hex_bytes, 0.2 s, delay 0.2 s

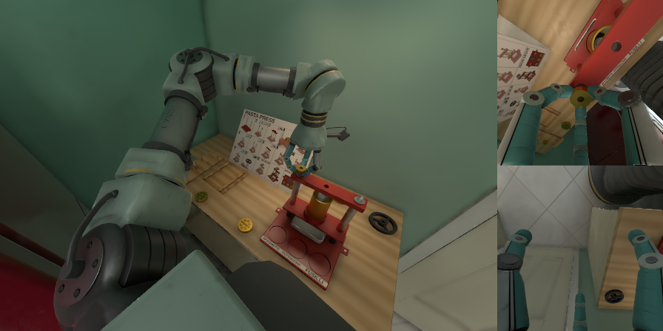R 466 404 -14, 0 100 0, -42 0 91, 142, tips 0 -82 147, 71 41 147, -71 41 147. L 161 332 389, 1 100 -1, 45 -2 -89, 24, tips 0 21 146, 17 -10 145, -18 -9 145. Base. Head 44 39. Camera 594, 0 64 77, 100 0 0

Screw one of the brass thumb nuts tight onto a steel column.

8008008008008008000008008008008008008008008008008047FD8028027E7D13EEC800800800800800800800800800800800800800800
